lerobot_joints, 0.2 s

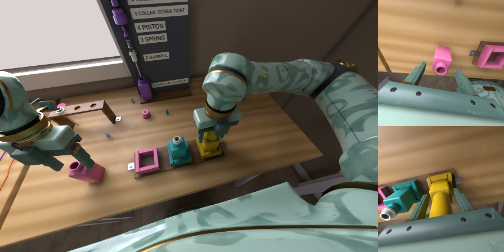R joints 87 41 -77 136 -137 125 50, 339 -139 92, 0 0 -100, 1 -100 0, 62. L joints 92 62 -77 132 146 -128 -74, 341 254 109, -19 3 -98, -18 -98 0, 72. Torso joints 280. Base. Camera 159 -18 444, 55 -14 -82, -25 -97 0
{"right_j1.pos": 87.1, "right_j2.pos": 40.6, "right_j3.pos": -76.5, "right_j4.pos": 136.4, "right_j5.pos": -137.1, "right_j6.pos": 125.3, "right_j7.pos": 49.9, "right_grip.pos": 56, "left_j1.pos": 91.6, "left_j2.pos": 62.1, "left_j3.pos": -77.5, "left_j4.pos": 131.6, "left_j5.pos": 145.9, "left_j6.pos": -127.6, "left_j7.pos": -74.1, "left_grip.pos": 65, "t1.pos": 280.3, "forward.pos": 0.0, "left.pos": 0.0, "turn_left.pos": 0.0}

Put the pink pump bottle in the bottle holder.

{"right_j1.pos": 88.1, "right_j2.pos": 40.4, "right_j3.pos": -75.8, "right_j4.pos": 136.3, "right_j5.pos": -136.0, "right_j6.pos": 126.1, "right_j7.pos": 49.7, "right_grip.pos": 56, "left_j1.pos": 86.8, "left_j2.pos": 62.3, "left_j3.pos": -77.1, "left_j4.pos": 131.9, "left_j5.pos": 140.1, "left_j6.pos": -125.2, "left_j7.pos": -76.2, "left_grip.pos": 65, "t1.pos": 280.3, "forward.pos": 0.0, "left.pos": 0.0, "turn_left.pos": 0.0}
